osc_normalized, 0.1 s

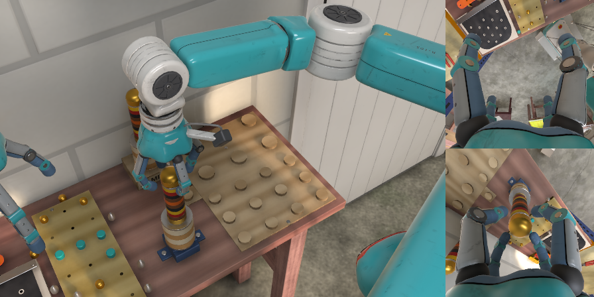R 487 3 205, 0 1 -100, 34 94 1, 50, tips 0 -32 123, 31 0 123, 0 32 123, -31 0 123. L 508 249 374, 0 0 -100, 0 -100 0, 126, tips 0 73 123, 73 0 123, 0 -73 123, -73 0 123. Camera 109 336 819, 42 -52 -74, -79 -61 -2

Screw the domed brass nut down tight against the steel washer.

[0.000, 0.000, 0.000, 0.000, 0.001, 0.335, 0.21, 0.000, 0.000, 0.000, 0.000, 0.000, 0.000, 0.000, 0.000, 0.000, 0.000, 0.000, 0.000, 0.000, 0.000, 0.000, 0.000, 0.000, 0.000, -1.00, 0.000, 0.000, 0.000, 0.000, 0.000, 0.000, 0.000, 0.000, 0.000, 0.000, 0.000, 0.000]
